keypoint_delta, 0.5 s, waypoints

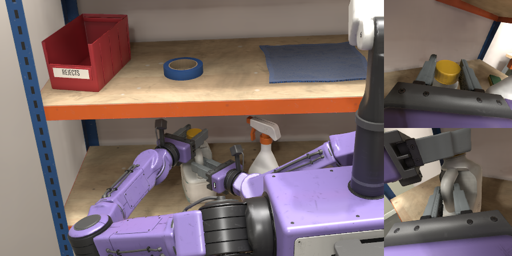R -25 834 1324, -68 5 73, 73 1 68, 25. L -32 757 1375, 56 -1 83, 83 -1 -56, 47. Camera 1807, -3 47 88, 100 6 0

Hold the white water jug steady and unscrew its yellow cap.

R498499501504501502495501495 L561500478376501577373500507
